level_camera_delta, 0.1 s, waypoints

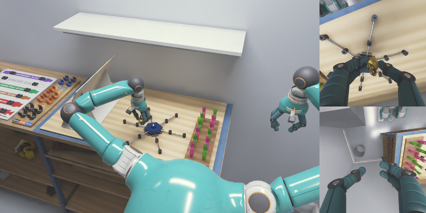R 459 645 723, 6 99 15, -92 -1 38, 31, tips 0 -25 145, 12 24 147, -12 23 147. L -98 856 1018, 3 99 13, -77 -6 64, 18, tips 0 19 144, 12 -16 146, -12 -17 146. Base. Camera 975, 0 60 80, 100 0 0

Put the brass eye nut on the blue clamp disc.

R501500500499500500499t500501500i500500500m500500500 L527513522492467497486t500481492i500512496m500518492 B500500500
